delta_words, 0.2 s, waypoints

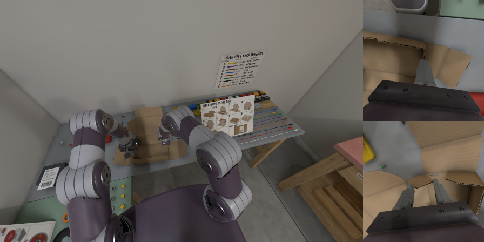R -108 765 493, -6 92 39, 12 40 -91, 50. L -315 770 392, 0 100 0, -99 0 -14, 0. Base. Camera 849, 0 75 66, 100 0 0

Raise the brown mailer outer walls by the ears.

R right 4 down 7 near 19 tipnear 9 tipright 2 close 3 L down 9 away 1 tipaway 1 B500500500
